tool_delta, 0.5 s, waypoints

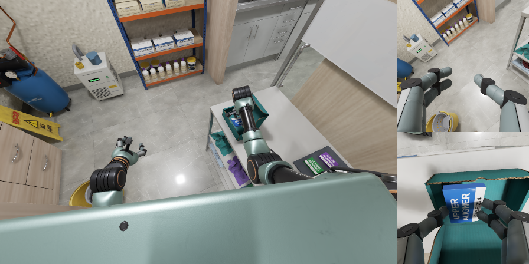R 245 688 468, 25 97 9, -35 0 94, 49, tips 0 -32 145, 12 38 146, -12 31 147. L -280 574 269, -9 61 78, 90 39 -20, 36, tips 0 27 145, 12 -26 146, -12 -26 146. Base. Head -7 60. Camera 805, 0 87 49, 100 0 0

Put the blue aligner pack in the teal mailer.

R500523585499506499485t500513497i500488498m500489498 L500500500500499499499t500500500i500500500m500500500 B499500500
